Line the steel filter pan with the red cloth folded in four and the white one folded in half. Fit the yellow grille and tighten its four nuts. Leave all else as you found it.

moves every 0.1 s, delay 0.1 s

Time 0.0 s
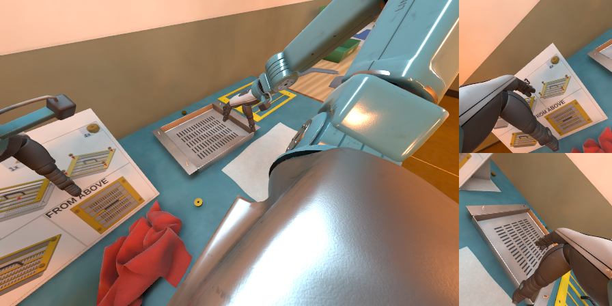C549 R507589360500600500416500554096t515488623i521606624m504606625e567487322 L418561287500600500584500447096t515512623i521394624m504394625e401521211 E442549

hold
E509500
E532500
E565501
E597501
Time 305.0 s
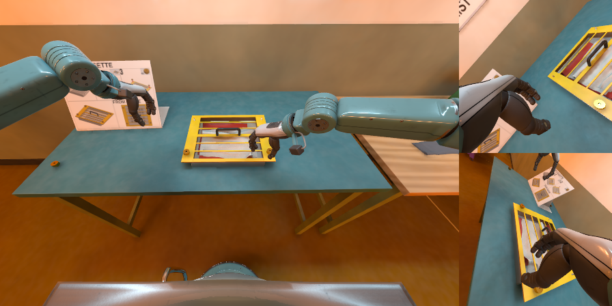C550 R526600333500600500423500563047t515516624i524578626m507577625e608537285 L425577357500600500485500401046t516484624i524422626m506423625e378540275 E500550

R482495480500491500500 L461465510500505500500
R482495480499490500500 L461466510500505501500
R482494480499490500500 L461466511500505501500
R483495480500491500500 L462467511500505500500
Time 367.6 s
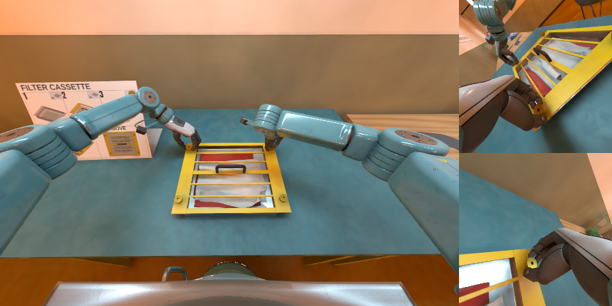C550 R541615354500600500573500569022t516526624i524562625m506562625e584560296 L457615354500600500400500504021t515473624i524437625m507436625e405556295 E500550

R500500499500457500500t500496500i500503500 L500500500500457500500t500503500i500496500
R500499499500458501500t500498500i500504500m500503500 L500499500500459499500t500502500i500496500
R500500500500461501500t500501500m500503500 L500499500500462499500
R500500501500463500500i500503500e522490488 L500500499500463500500m500499500
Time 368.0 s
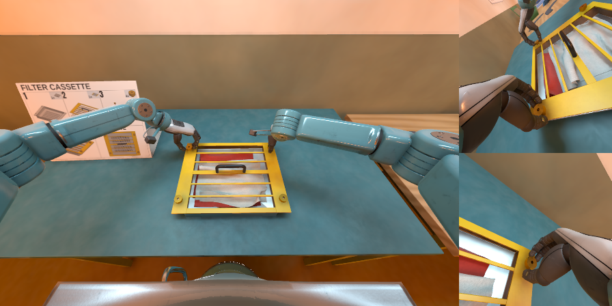C550 R541615354500600500526500597029t515523624i524566625m506566625e596556291 L457615354499600500412499452027t515475624i524433625m507432625e393553288 E500550

R499500500500464500500 L500500500500463500500
R499499500500464501500 L500500501500463500500
R500500499499464501500e510489495 L499500501500463500500
R501500500500463500500 L500499501501462499500
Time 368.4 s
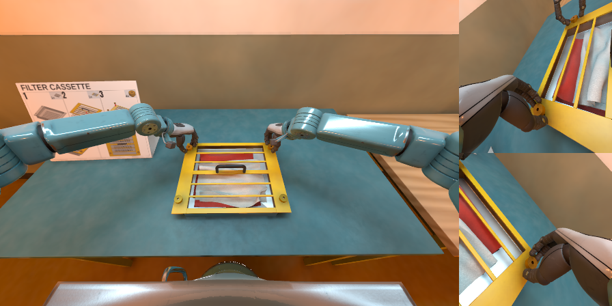C550 R541615354500600500472500596029t516524624i524569625m506568625e604553286 L457615353499600499449499414029t515475624i524431626m507431625e391551287 E500550

R500500501500463500500 L500500501501462500500
R500500501500464500500 L499500501501463500500
R500500500500464500500 L500500501500464500500
R499500499500461500500 L500500500500461500500
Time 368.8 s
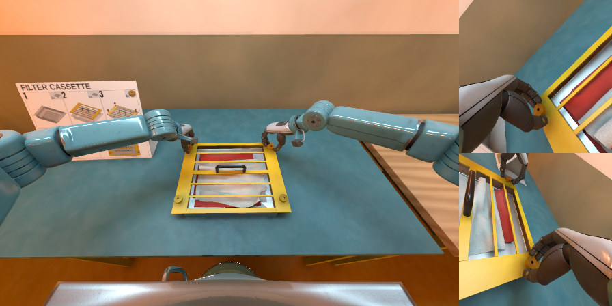C550 R541615354500600500427501568029t516524624i524569625m506568625e605550286 L457615354500600500502500400029t515475624i524431626m507431625e396555290 E500550

R498500499500456500500e476521511 L500500500500457500500
R499500499500453501500 L500501500500454500500
R500501499500451500500 L500500500500452501500e542506515
R500500500501459500500 L500500499500460501500
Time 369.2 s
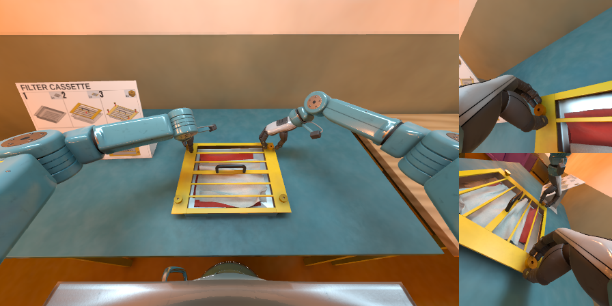C550 R541615354500600499401500513029t516524624i524569625m506568625e595557291 L457615354501600500560500420029t515475624i524431626m507431625e409559295 E500550

R499499500501478500500 L500500499500479501500
hold
R501500500500499499500
L500500500500500500500
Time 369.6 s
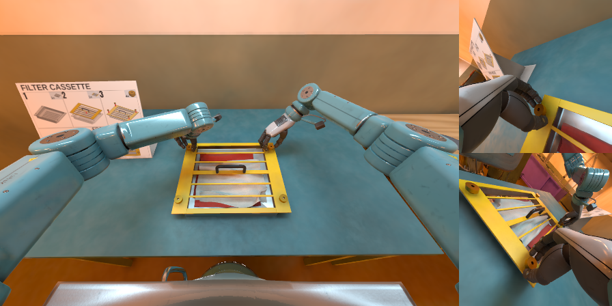C550 R541615354499600500403499476029t516524624i524569625m506568625e584557297 L457615353500600500585500447029t515475624i524431626m507431625e419561298 E500550

L500500501
hold
Rt500506500i500496500m501495500 Lt500494500i500505500m500505500
hold
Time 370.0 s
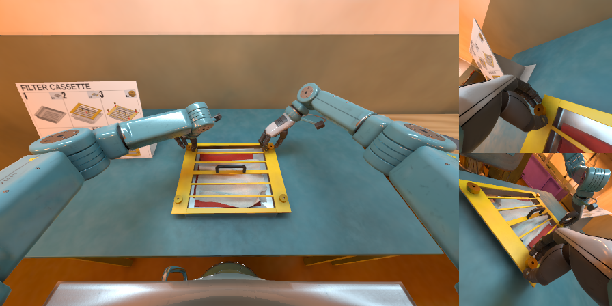C550 R541615354500600500403500476029t516524624i524569625m506568625e583556297 L457615354500600500585500447029t515475624i524431626m507431625e419561298 E500550

Ri500495500m500495500 Li500506500m500505500
Rt499500500i500495500m500495500 Lt500500499i500506500m500505500
Ri500495500m500499500 Lt500501500i500501500m500505500
Rt500504499i500499500m500498499 Lt500496499i500502499m500501499
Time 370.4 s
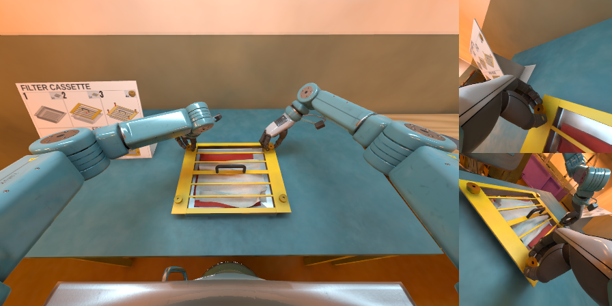C550 R541615354500600500403500476021t515528625i524564625m506564626e583556297 L457615354500600500585500447020t515472625i524437626m507437625e419561298 E500550

Rt501513497i499497499m500496498 Lt501487497i499505498m499502498
Rt501516495i499496498m499494497 Lt502483496i499507498m499504498
R500500500500510500500t501514496i499494498 L500500500500510500500
R500500501500530500500t501514496i499493498m500492497 L500500501500530500500i499508498m500505498
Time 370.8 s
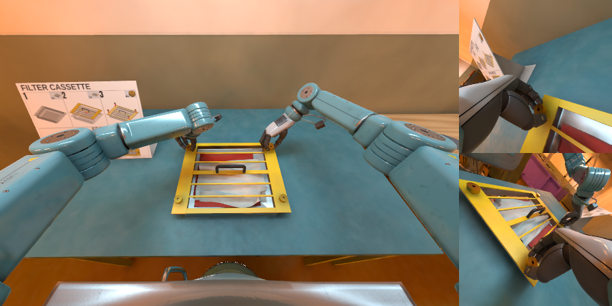C550 R541615354500600500403500476018t515530624i524563626m506563625e583556297 L457615354500600500585500447018t515471624i524437625m506438625e419561298 E500550

R500500500500544500500e547499477 L499500501500543500500t501485495i498509497m500506497e461491489
R500499500500546500500t501514496i499492498 L500500501500546499500t502483495i498510497m500507497
R500500501500544500500t502516495i498491497m499491497 L500500501499544499500t502481494
R500500501500541501500t502518494 L500500500500541500500i498510497
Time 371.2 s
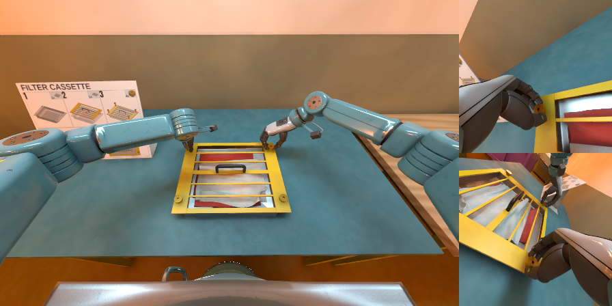C550 R541615354501600500404501529018t515531624i524563625m507563625e599556289 L457615354500600500546500411017t515470624i524438625m506439624e405558294 E500550

R500500500500538501500t502519494i498490497 L500500500500539500500e475490487
R500500500500538500500e508497494 L500500500500538500500
R500500500500539500500m500491496 L500500500500539499500
R500500501500540501500 L501500500499540499500
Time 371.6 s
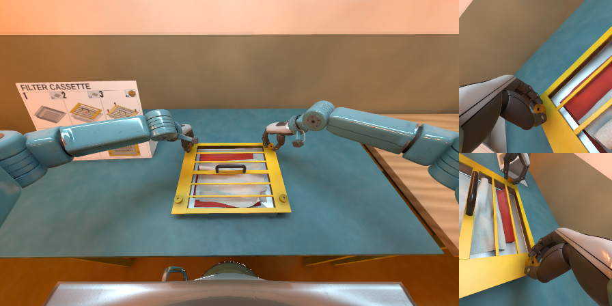C550 R541615354501600500435501576017t515531624i524563625m506562625e606553285 L457615354499600500489500401017t515470624i523437626m506439625e394554289 E500550

R501500501500539501500 L501500499499539500500e493486498
R501499501500538500500 L501500499500537500500
R501499501500537500500 L500500500500536500500
R501500501500537500500e480506512 L500500500500536500500
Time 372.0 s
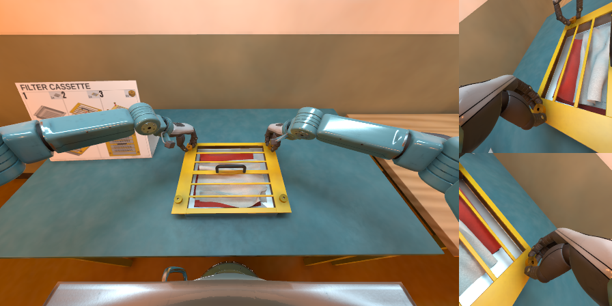C550 R541615354500600499487501599017t515530624i524563625m506562625e603556286 L457615353499600499437499422017t515470624i523437626m506438625e391549287 E500550

R501500501500537500500 L501500500500537500500
R501500501500538499500 L501500500500538500500e518521508
R501500501500542499500 L501500499500543500500t500481494i499511496
R501500501500546499500 L501500499500546499500
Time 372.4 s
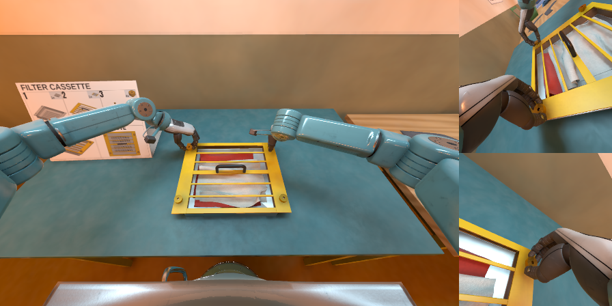C550 R541615354499600500540500591017t515530624i524562625m506562625e593559292 L457615354499600500406499465017t516470624i523437626m506439625e396554290 E500550

R501500500500532500500e472503510 L501500499500533499500
R501500500500513500500
hold
hold
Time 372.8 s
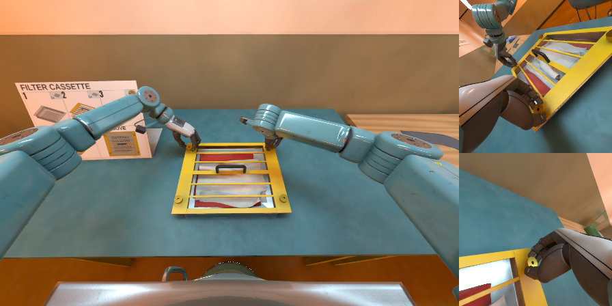C550 R541615354500600500576500565017t515530624i524562625m506561625e582562296 L457615353501600499400501510016t514470624i524438625m506439625e407557295 E500550

R501499500500498500500t502511497i499495498m500496498 L501500500500498501500t501489497i499505498m500504498
R501499500500496500500t500501500i500499500m500499500 L501500499500496501500t500499500i500501500m500501500
R501500500500495500500t500499500i500501500m500501500 L500500499501495501500t500501500i500499500m500499500
R501500500500492500500t500499500i500502500m500502500 L500500500501492501500t501501500i500498500m500498500
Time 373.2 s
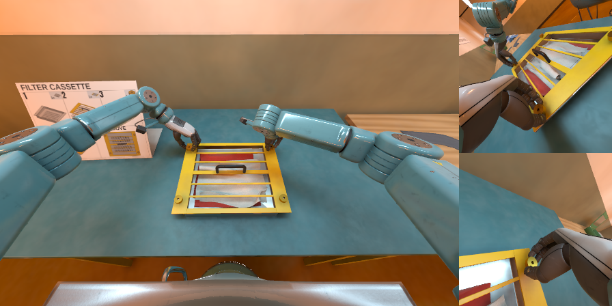C550 R541615354500600500575500567018t515529625i524563625m506562625e583562295 L457615353500600499400500507018t513471625i524438625m506439625e406557295 E500550

R500500500500476500500t499499500i500502500m500502500 L500500501500477501500t501501500i500497500m500497500
R500500500500460500500t499498500i500503500m500503500 L499500500500461500500t501501500i500497500m500497500
R500500500500456500500t499497499i500504500m500505500e536490485 L500500499501456500500t501503499i500495500m500496500
R500500500500459500500 L500500500501460499500m500496500
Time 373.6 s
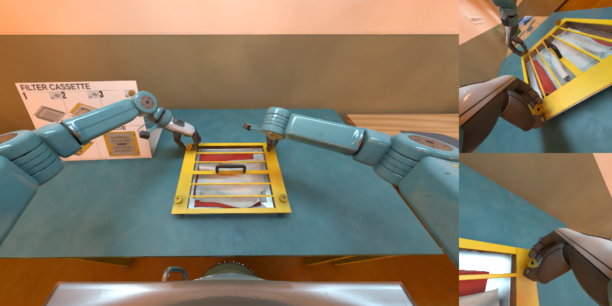C550 R541615354500600500549500587024t515526625i524565625m506564625e591560292 L457615354499600499403499475023t513473625i524435625m506435625e398557290 E500550

R500500500499462500500 L500499501500462499500t501502500
R500500499499463501500t501500500i500501500 L500500500499462500500t501500500
R499500499500463501500t500501500 L500500500500462500500
R500500500500462501500e513489493 L500500500501462500500
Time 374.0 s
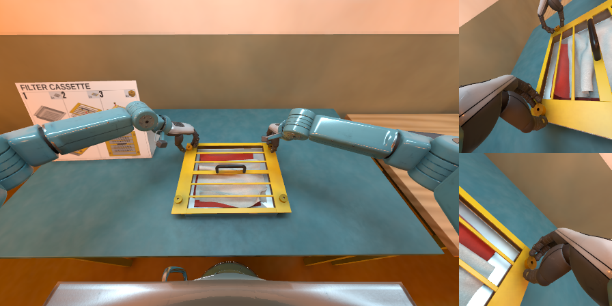C550 R541615354500600499493501600029t515524624i524568625m506568625e602557287 L457615353499600499433499426029t514476624i524431625m506432625e391553286 E500550

R500500500500461500500e508484498 L500500501501461500500i499500500
R500500500500462500500 L500499502501461499500
R500500500500462500500 L500499501500462499500
R500500500500462501500 L500500500500462500500
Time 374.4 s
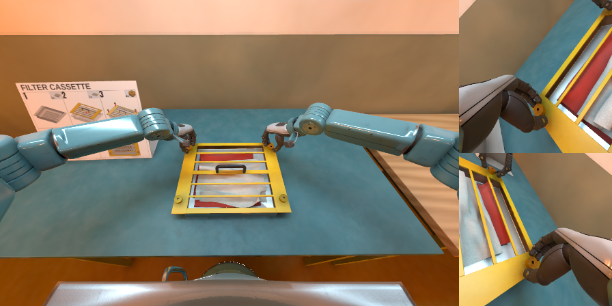C550 R541615354500600499441501581029t515525624i524568625m506568625e606552285 L457615354500600500483500401029t515475624i524431625m506431625e393556287 E500550

R499500500500461501500 L499500500500461501500
R499500500500459500500 L499501500500459500500e530507515
R499500500500456500500 L500500501500457500500
R499500499501453500500 L500500500500454501500
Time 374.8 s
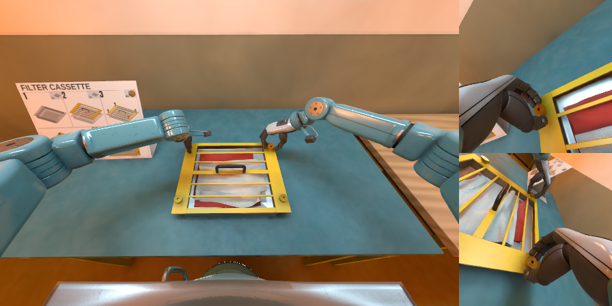C550 R541615354500600499407500536029t515525624i524568625m506568625e600555289 L457615354500600500540500408029t515475624i523431625m506431625e403560293 E500550

R500500499501454500500 L500501499500454501500
R500500500500470500500 L500501499500470500500
L500500499500489500500
R501500500500498499500
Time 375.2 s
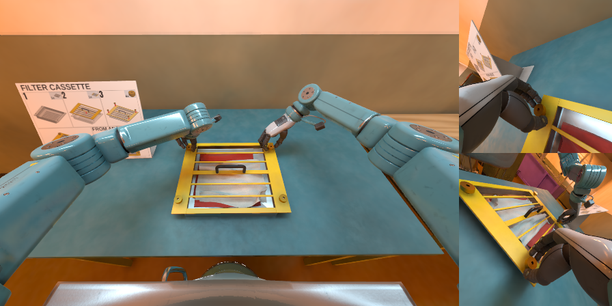C550 R541615354499600500403499478029t515525624i524568625m506568625e584556297 L457615353500600500584500446029t515475624i523431625m506431625e418564297 E500550

hold
hold
R500500500
hold
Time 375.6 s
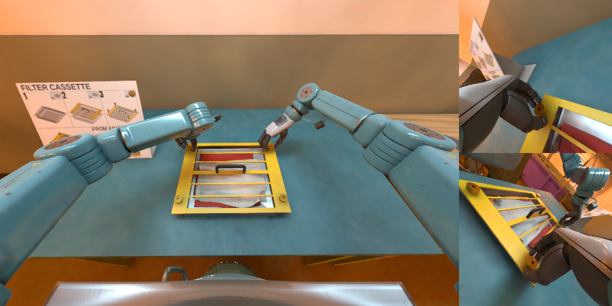C550 R541615354500600500403499476029t515525624i524568625m506568625e583556297 L457615353500600500585500447029t515475624i523431625m506431625e419564297 E500550

Rt500504500i500495500m500495500 Lt500496500i500504500m500504500
hold
Ri500495500m500495500 Li500504500m500504500
Rt500503500i500495500m500495500 Lt500502500i500504500m500504500
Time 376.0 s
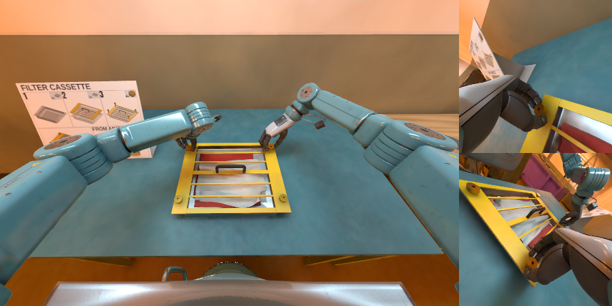C550 R541615354500600500403500476023t515527624i524565625m506565625e583556297 L457615353500600500585500447024t515473624i523434625m506434625e419564297 E500550

Rt500498500i500495500m501500500 Lt500502500i500504500m500504500
Ri500497500 Li500504500m500504500
Rt501507498i499497499m500496498 Li501500500m500499500
Rt501514497i498495498m499493498 Lt501492499i500503499m500502499
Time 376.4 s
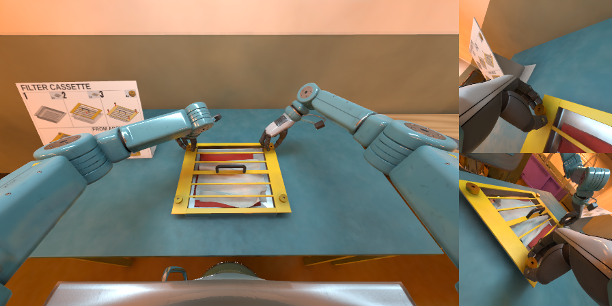C550 R541615354500600500403500476019t515528624i524561626m507563625e583556297 L457615354500600500585500447022t515475624i524437625m506438625e419564297 E500550

Rt501512498 Lt502485497i499506498m500505498
Rt501512497i499494498m499493498 Lt502481495i498509497m500509497
R500500501500512500500 L500500501500511500500e490495499
R500501501500532500500m500493497 L500500501500532500500t501482494i498511496m499510496
R501500501501544500500t500513497i499493498 L500500501500545500500i499511497
R501500501500546500500t500515496i498492497m500492496e541494477 L501500501500546500500
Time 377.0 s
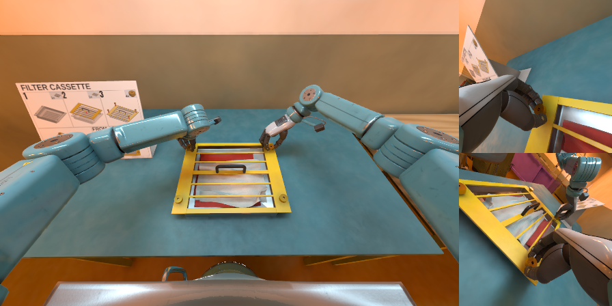C550 R541615354500600500400500497018t516529624i524561625m506562625e591557294 L457615354500600500572500430017t515471624i524438625m506439625e413562296 E500550

R501500501500544500500t500516495i498491497m499491496 L501500501500543500500m500508497e466489486
R501500501500541501500t501517495m499490496 L501500500500540499500t501488497i498507498m500505498
R501500501501539501500e515493490 L501500500499538499500
R501501500500538501500 L502500500499538500500
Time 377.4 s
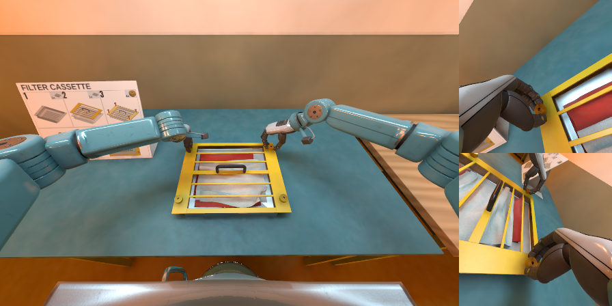C550 R541615354501600499418501557017t515530624i524561625m506562625e604553287 L457615354500600500515500401017t515471624i524438625m506440625e399558290 E500550

R501500500500539500500 L502500500500539500500t500486496i499509497m500506497
R501500501500540500500 L501501499500539499500t501483495i499510497m500507497e487487494
R501500501501540500500 L501501499499539499500t501481494m500508496
R501500501501538500500 L501501499499538500500i498510497
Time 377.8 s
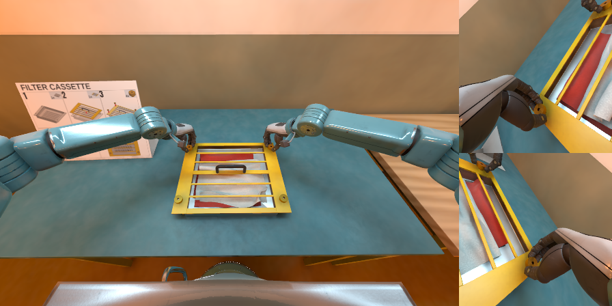C550 R541615354500600499461501592017t515530624i524561625m506562625e605553285 L457615354500600500460500409017t515471624i524438625m506439625e391554286 E500550

R501500501500538500500 L501500499500537500500t501482495
R502500500500538500500 L501500499500537500500
R502500500500538500500e476506513 L501500499500538500500
R502500500500540500500 L501500498500541500500
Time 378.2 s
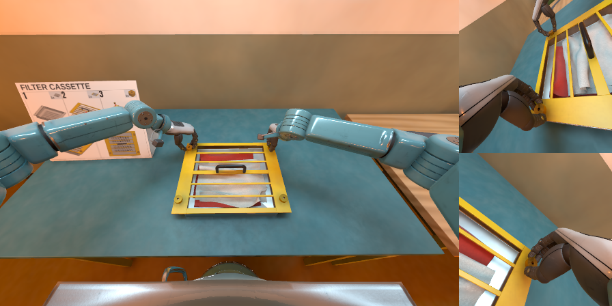C550 R541615354500600500517500599017t515530624i524561625m506562625e598558289 L457615354500600500418500443017t515471624i523438626m506439625e392553287 E500550

R502500500500545500500t500518494m500491496 L501501498500546500500
R502500499500543499500 L501500498500544500500
R501500499500526499500 L501500498500527500500
R501500499500509499500
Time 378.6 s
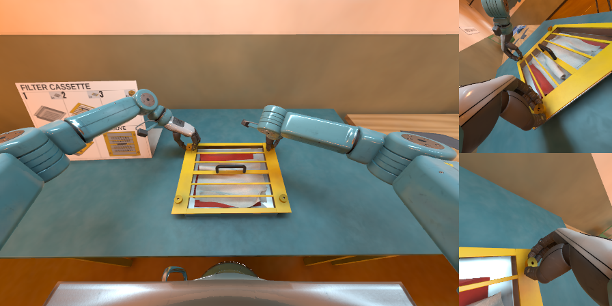C550 R541615354499600500571501571017t515529624i524560625m507562625e585561295 L457615354500600500400500502017t514471624i523438626m506439625e404557294 E500550

hold
hold
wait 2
R501500499500497500500t500512497i499495499m499494498 L500500499500498501500t502488497i499507498m500505498
R501500499500495500500t500503500i500499500m500499500e505496500 L500500499500496501500t500497500i500502500m500501500
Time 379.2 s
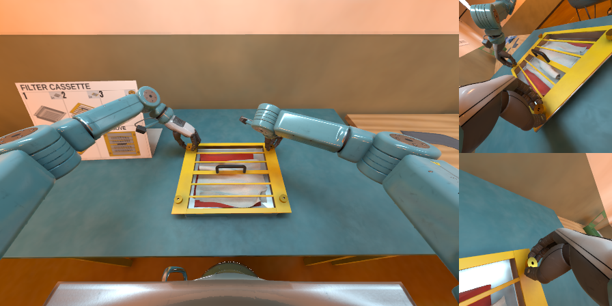C550 R541615354500600500577500564017t514529624i524560625m507562625e582562296 L457615354501600500400501510017t514471624i523438626m506440625e407557295 E500550

R501500499500495500500t500499500i500501500m500501500 L500500499500495501500t500501500i500499500m500499500
R501500499500492500500t500499500i500501500m500501500 L500501499500492500500t500501500i500498500m500499500
R501501500499476500500t499499499i500502499m500502499 L499501499500477501500t500501499m500498499
R500501500499459500500t499498500i500502500m500503500 L499500500500461501500t500501500i500497500m500497500
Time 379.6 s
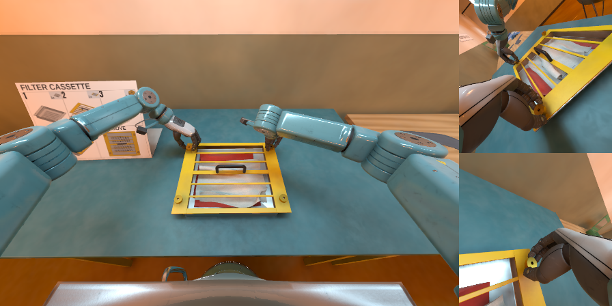C550 R541615354500600500572500570021t515527625i524562626m507563625e584561295 L457615353500600500400500502021t513474625i523437626m506438625e404557294 E500550

R500500499500455500500t499497500i500504500m500504500e537490484 L500500500500456500500t501503500i500494500m500495500e469489483
R499499499500458501500t499497499 L500499501501459499500t501502500m500495500
R499500500500461501500t500499500i500504500m500503500 L500500500501462499500t501501500i500497500
R499500500500462501500t500501500i500503500 L500500499500463500500e492497494
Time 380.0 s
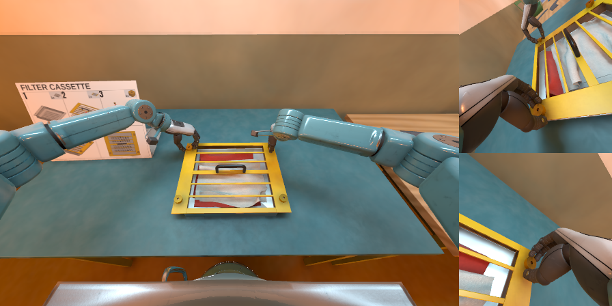C550 R541615354500600500521500598028t515524624i524565625m507567625e597557290 L457615354499600500415499447028t514476624i523432626m506433625e393553288 E500550

R499499499500462501500 L501499500500463500500m501500500
R500499499500461500500e514488492 L500500501500462500500
R500501499500461500500i500501500e509485497 L500500501501461499500
R500500500500462501500 L500499501501461499500
